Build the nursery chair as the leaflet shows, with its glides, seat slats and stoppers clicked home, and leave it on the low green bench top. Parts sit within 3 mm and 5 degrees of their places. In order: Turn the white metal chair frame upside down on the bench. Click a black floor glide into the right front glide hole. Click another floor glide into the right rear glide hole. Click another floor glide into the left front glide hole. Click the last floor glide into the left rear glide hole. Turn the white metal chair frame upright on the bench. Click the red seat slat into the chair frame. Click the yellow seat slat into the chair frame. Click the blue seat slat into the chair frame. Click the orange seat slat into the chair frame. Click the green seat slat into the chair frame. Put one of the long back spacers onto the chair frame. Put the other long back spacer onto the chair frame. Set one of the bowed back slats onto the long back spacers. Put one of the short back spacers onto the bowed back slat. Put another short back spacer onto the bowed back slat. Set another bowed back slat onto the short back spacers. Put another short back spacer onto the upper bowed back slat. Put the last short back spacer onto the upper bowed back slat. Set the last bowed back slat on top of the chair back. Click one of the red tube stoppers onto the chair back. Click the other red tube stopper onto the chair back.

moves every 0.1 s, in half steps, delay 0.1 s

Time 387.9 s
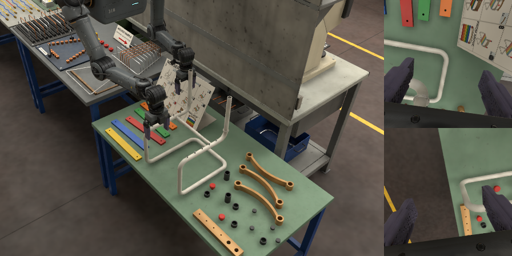C541 R463804590500600500577500563094e398759653 L495819696500600500577500563094e454773775

hold
R510496495494500498500 L504502512499498494500
R527492484482500498500 L511508531500492486500
R541482474469498497500 L521514556501488479500
R550468463457496493500 L530518576502486475500
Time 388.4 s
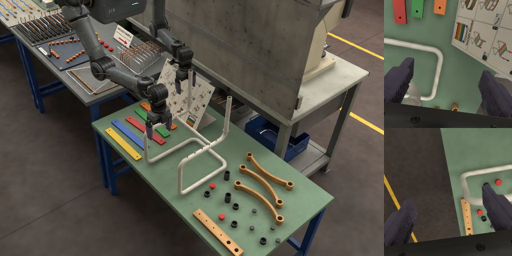C541 R469802587501599487577507563094e398758651 L498821702510600500573493567094e459772786

R541450458448494493500 L530518586505486477500
R528432456445492493500 L534516588509488479500
R509414456444488495500 L530510572511490483500
R494400458446484496500 L526500552511492490500
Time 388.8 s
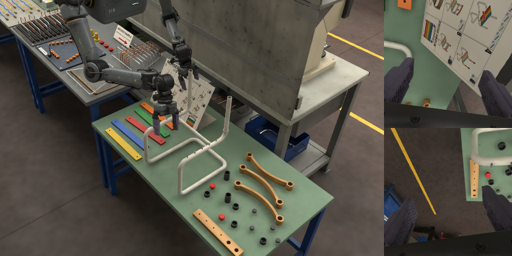C541 R475787578508585448574530560094e388755640 L505824720525596508564477573094e474763805

R478394464449484498500 L514498530509496497500
R466392468455484500500
R460392474460482500500 L502500501
R457392477464482501500
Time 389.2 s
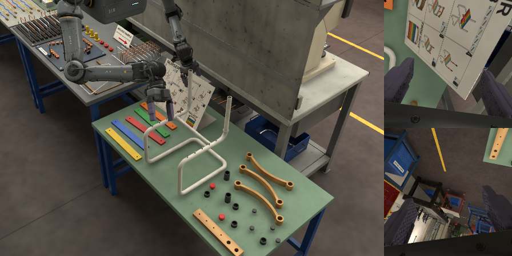C541 R468764571517562423567550555094e371744623 L507824724527596512563473573094e475762806

R455390481466484502500
R459390483467484503500
R462390485470484502500
R464388489470484502500
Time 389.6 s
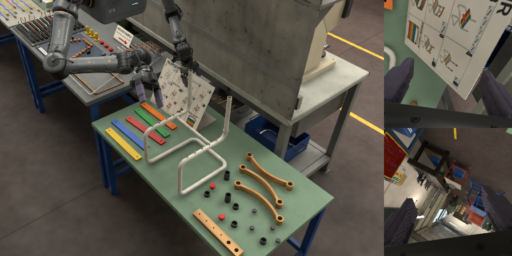C541 R459739567527541413559564549094e355729612 L507824724527596512563473573094e475762806

R472390492473482502500
R484394492476482501500
R495414497478484500500
R504436498483488501500
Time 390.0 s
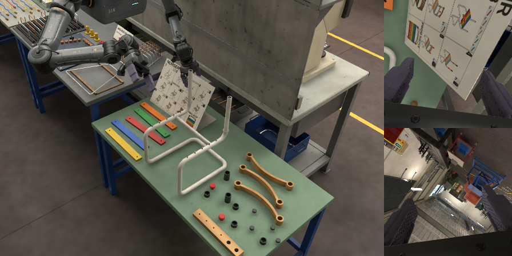C541 R455717566538524411552574543094e345721610 L507824724527596512563473573094e475762806

R506462499490494501500
hold
hold
hold
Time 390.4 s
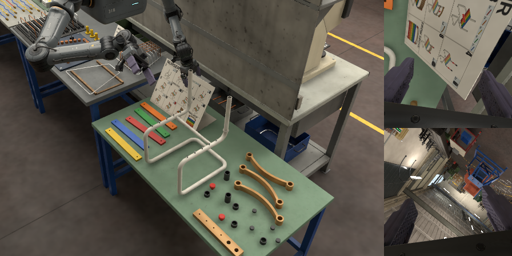C541 R456712566541521411551576541094e345719610 L507824724527596512563473573094e476762806

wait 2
B500498504
B501495510
B502492516
B503489522
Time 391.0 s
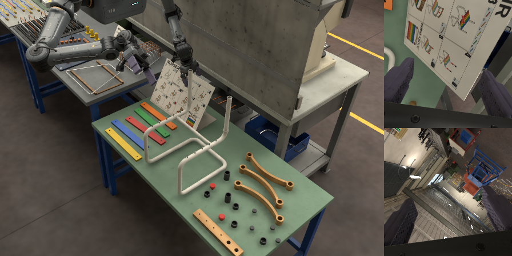C541 R458712566542521412550576542094e347719607 L506824725526596513561473574094e472762806

B503486528
B504483534
B505481540
B505478545
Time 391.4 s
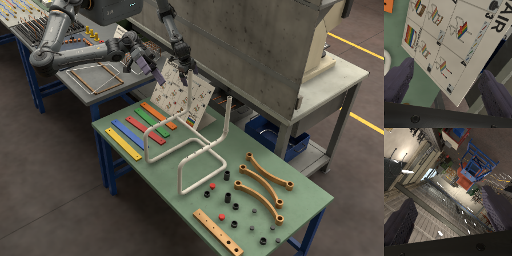C541 R469712566550521416546576546094e356719595 L503824729525596515554473580094e460762807

B506475550
R498500499 B507473556
B508471560
B508469564
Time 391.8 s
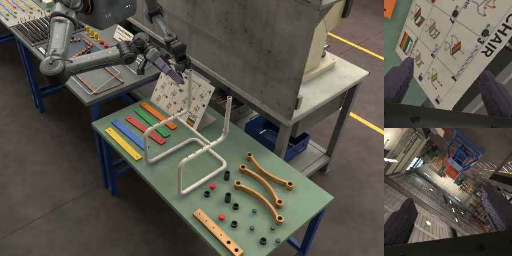C541 R489712569563520425538576553094e373719579 L495824735522596519541473587094e440762805

B509466568
B509465572
B510464575
B510463577
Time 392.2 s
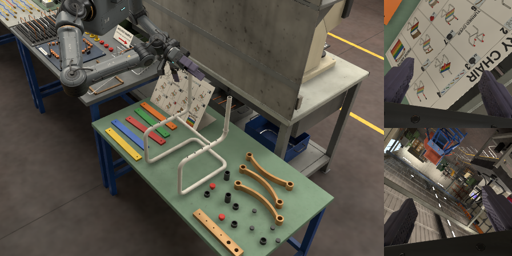C541 R514712577578520440526576560094e399719563 L484824742518596523521473594094e415762798

B511461579
B511460581
B511460582
B511460583
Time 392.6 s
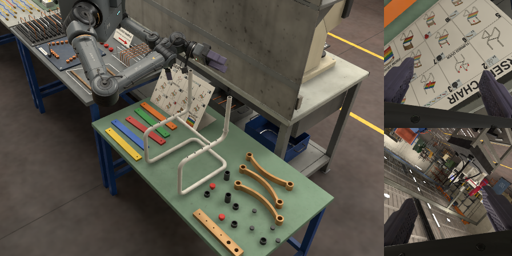C541 R539712593590520461510576564094e432719551 L471824745512596527497473596094e389762782

B512460583
B512460583
B511460583
B511460582
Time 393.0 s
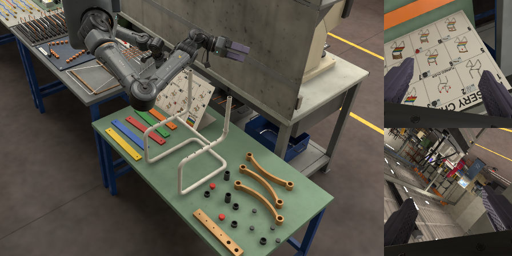C541 R561712617597520486494576565094e468719548 L456824746504596529473473592094e367762761

B511461580
B510462577
B510464574
B510465572
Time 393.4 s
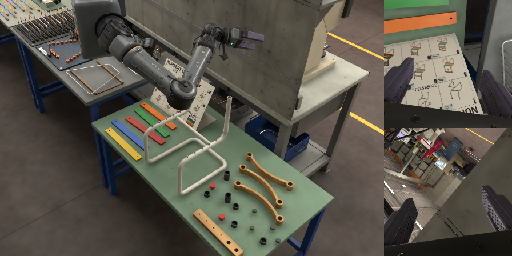C541 R575712643597520509478576561094e502719554 L442824743497596529451473583094e353762736

B509466569
B508468565
B508471560
R499500502 B507473556
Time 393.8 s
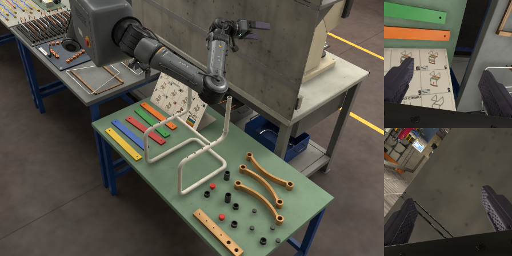C541 R582712667593521530466576555094e528719565 L431824737491596528435473571094e345762713

B506475552
B505477547
B505480541
B504483535
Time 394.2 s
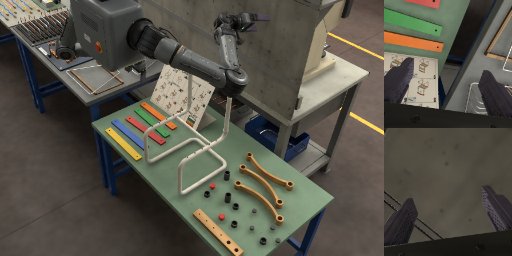C541 R584712687588520544458576550094e545719576 L423824732487596526425473560094e343762696

B503486529
B503489523
B502492516
B501494510
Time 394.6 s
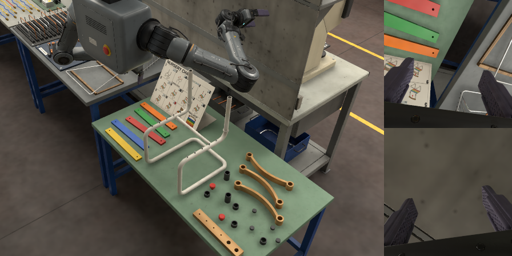C541 R584712697584521551454576546094e553719583 L420824729485596525420473554094e342762688

B500497505
hold
hold
hold
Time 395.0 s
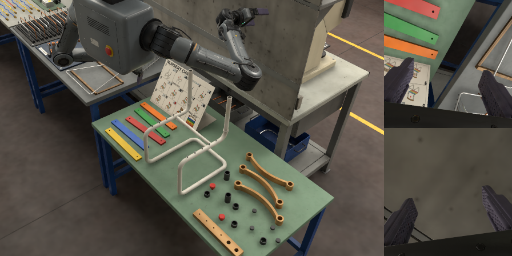C541 R583712698583521552453576545094e554719583 L419824729484596525419473553094e342762687

hold
hold
R500506500e500506500 L500506500e500506500
R500518500e500518500 L500518500e500518500
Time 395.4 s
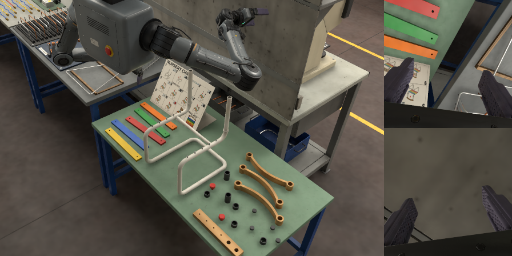C541 R583712698583520552453576545094e554720583 L419824729484596525419473553094e342762687

R500532500e500532500 L500532500e500532500
R500542500e501536498 L500542500e500540500
R500552500e504532498 L500550500e500542500
R500550500e503534499 L500550500e500540500
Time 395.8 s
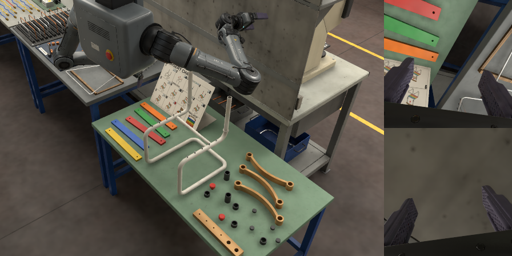C541 R583720698583520552453576545094e555727583 L419832729484596525419473553094e343770687

R500544500e500538500 L500542500e500540500
R499538502e500540500 L500538500e500540500
R500538500e500540500 L500538500e500540500
R500538500e500540500 L500540500e500540500
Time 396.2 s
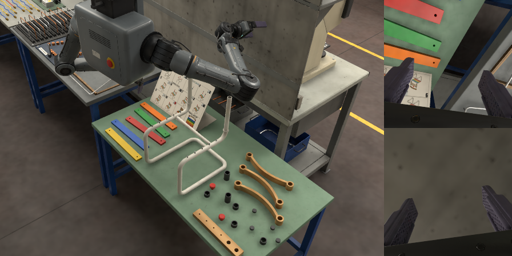C541 R584730698583520552453576545094e555735583 L419842729484596525419473552094e343779687

R500538500e500542500 L500538500e500540500
R500540500e500542500 L500538500e500540500
R500540500e500542500 L500540500e500540500
R500540500e500540500 L500540500e500540500
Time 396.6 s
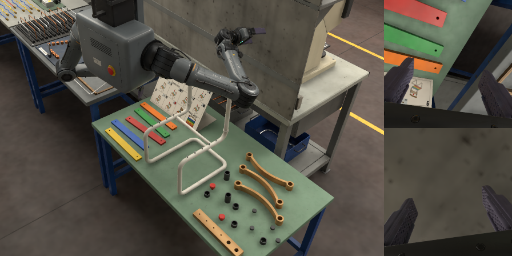C541 R584739698583521552453576545094e555744583 L419851729484596525419473552094e343788687

R500538500e500540500 L500538500e500540500
R500532500e498548503 L500532500e498540499
R500518500e495542504 L500520500e498530499
L500506500e500514500
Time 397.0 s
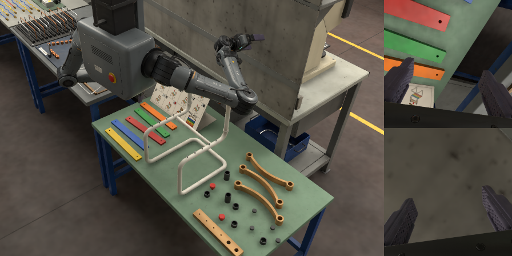C541 R584746698583520552453576545094e554754583 L419858729484596525419473553094e342796686

R500500500
hold
hold
hold
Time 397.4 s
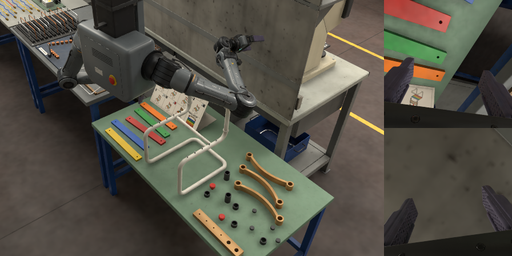C541 R583747698583521552453576545094e554754583 L419858729484596525419473553094e342797687

R508510495492494495462 L516508486502506489462
R518520490481486485500 L534514472505512477500
R526538481471478479500 L551516454507516467500
R533548474463472476500 L565512447507520457500
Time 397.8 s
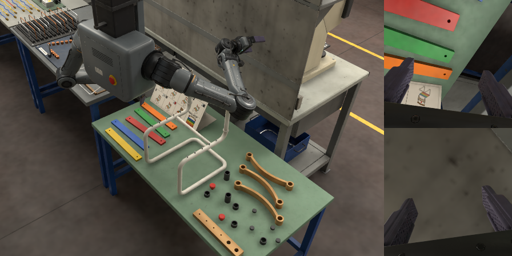C541 R586750697581520556456583534094e553755576 L425860724497596528420481557094e338793689

R535564461459464478500 L570500447505522448500
R535578446459460483500e488444404 L567486451502522444500e462468507
R531586434461458487500 L560474465500520445500e463468505
R525590428465458492500 L555466488496520447500e467466514
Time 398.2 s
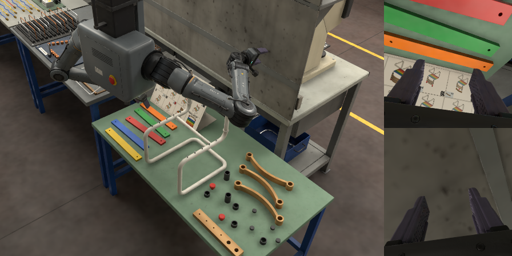C541 R594764687567527569466594496056e550745557 L439859714537589528428508569056e331787693

R518594424469458497500 L551464514489522450500e475466539
R513590420472458499500 L547468530483522453500e489470557
R505588418476458501500 L550472532471522460500
R498586415482458503500 L554474520460524470500
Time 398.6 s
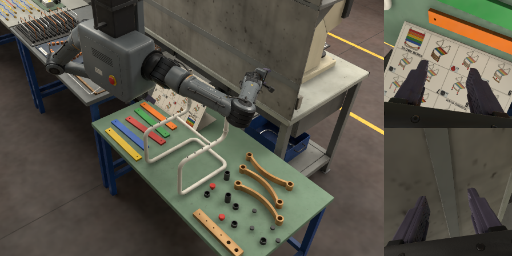C541 R597785670544543579476590465056e545733544 L450852717569571512447538576056e329781703

R491586414485458505500 L553480491453524477500
R482584413488458507500 L550484459448526481500
R474582412493458507500 L545486427448528485500
R466580412496458509500 L541484410450530489500
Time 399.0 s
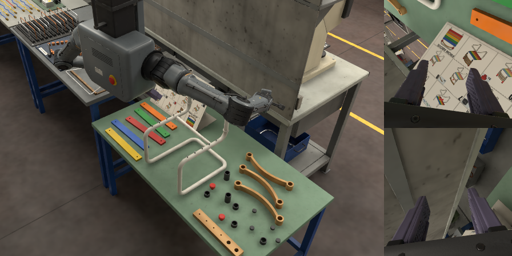C541 R595804651516552584487585449056e542729539 L462848712579556475470571563056e339786712

R456574413502458511500 L537482395450532492500
R447570416507458512500 L532480387451534495500
R435566416510458511500 L528476382453536496500
R426560419513458513500 L524472382457538496500
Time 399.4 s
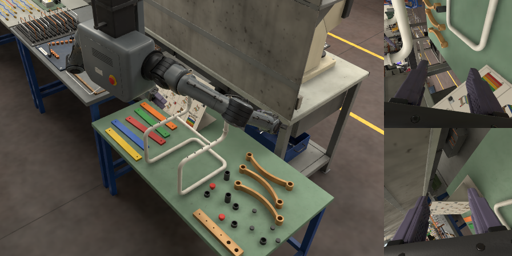C541 R584820631485550585497586449056e542733540 L469844688571535439487592537056e354794713

R418554424517458514500 L518470388461536498500
R411546428523460512500 L513470399465534499500
R400540431527462513500 L508476422472526499500
R395534435529462514500 L506484447481518500500
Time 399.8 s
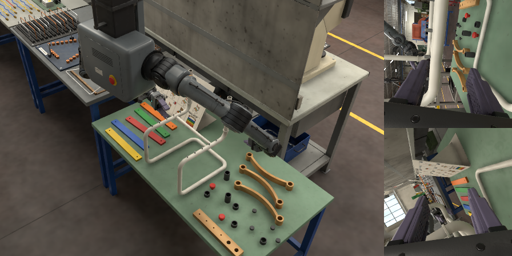C541 R566831614455535582502593462056e541742542 L473838664552513416495599512056e370799712

R389526443532464513500 L501492472490510501500
R387516451535466513500
R388512456536470511500
R396508462534474510500
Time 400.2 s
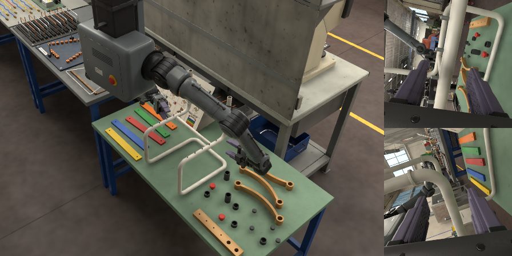C541 R541836602432510573500599487056e541751545 L473836659547507412495600505056e373800711

R417504470526480507500
R445502481518486505500
R473500490509492504500
hold
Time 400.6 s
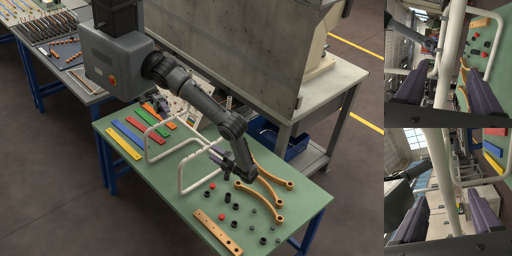C541 R525837596423494564496600505056e540755547 L473836659547507412495600506056e373800711

hold
hold
R485500516 L510502480
R468498532 L522502462
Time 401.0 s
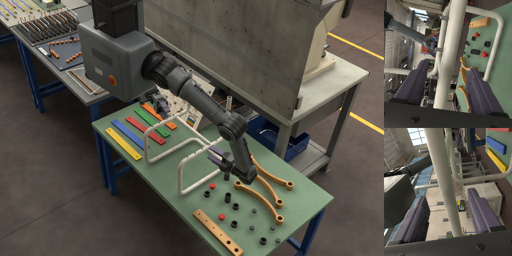C541 R524837597423493563495600505056e540755547 L474836658547507412495600506056e374801710

R463498531 L524502456
R469498525 L522502462
R480498516 L511502479
hold
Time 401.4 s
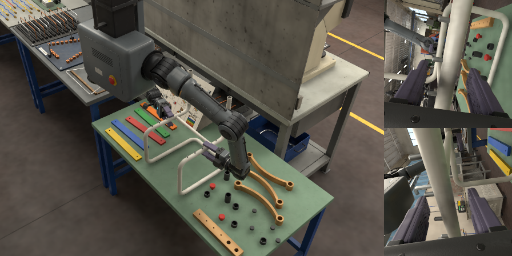C541 R517836603423493563495600505056e541754547 L478837650547507412495600505056e377803706

R499500502502500501500 L500500500
R502500501502500501460 L500500500500500500460
R500500500500500500460 L500500500500500500460
R500500500500500500460 L500500500500500500460
